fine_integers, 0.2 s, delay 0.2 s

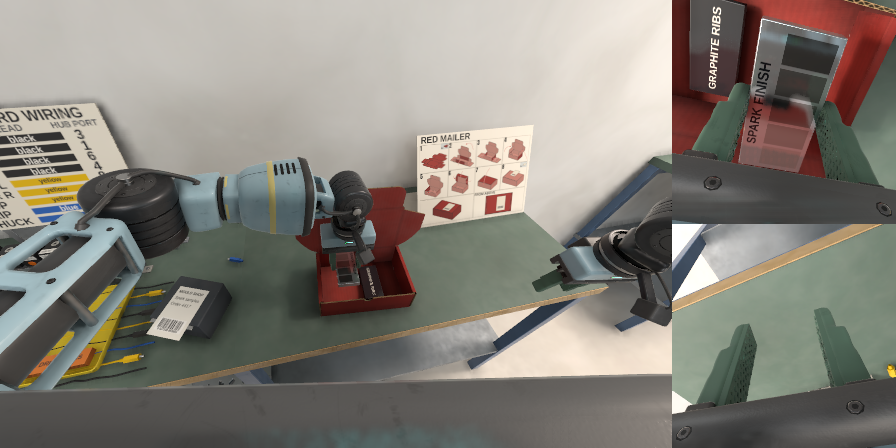R 337 -435 177, 21 1 -98, -1 100 1, 45. L 441 -33 115, 0 0 -100, -9 100 0, 50. Base. Head -1 45. Camera 102 -1 589, 71 -2 -71, -2 -100 0
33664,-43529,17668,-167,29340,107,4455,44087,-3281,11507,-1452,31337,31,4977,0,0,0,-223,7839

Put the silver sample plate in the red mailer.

33654,-43568,17654,-165,29338,115,4455,44127,-3447,7562,-1332,31342,37,3979,7,1,-1,-243,7840
